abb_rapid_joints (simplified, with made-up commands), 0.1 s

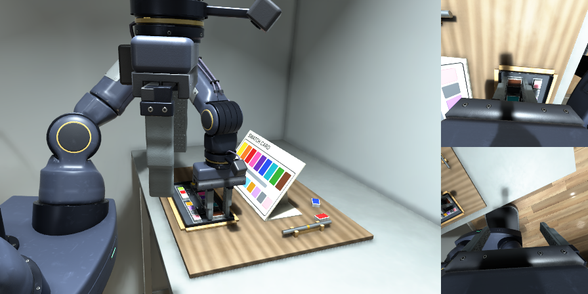R joints -36 -2 -14 97 -19 93 23, 340 -201 287, 0 0 -100, 0 -100 0, 110. L joints 20 35 43 115 -52 59 -15, 397 142 31, 0 1 -100, -94 -34 0, 29. Torso joints 429. Base. Camera 385 -518 406, 2 95 -31, 100 -1 4
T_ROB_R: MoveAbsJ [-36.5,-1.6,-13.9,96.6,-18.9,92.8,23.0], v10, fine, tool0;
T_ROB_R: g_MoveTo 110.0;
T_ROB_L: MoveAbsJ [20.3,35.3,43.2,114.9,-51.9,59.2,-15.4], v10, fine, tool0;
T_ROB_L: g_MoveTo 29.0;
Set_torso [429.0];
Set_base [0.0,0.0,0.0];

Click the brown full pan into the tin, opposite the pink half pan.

T_ROB_R: MoveAbsJ [-36.5,-1.6,-13.9,96.5,-18.8,93.0,23.0], v10, fine, tool0;
T_ROB_L: MoveAbsJ [19.9,35.5,43.0,114.8,-51.9,59.5,-15.2], v20, fine, tool0;
T_ROB_L: g_MoveTo 44.0;
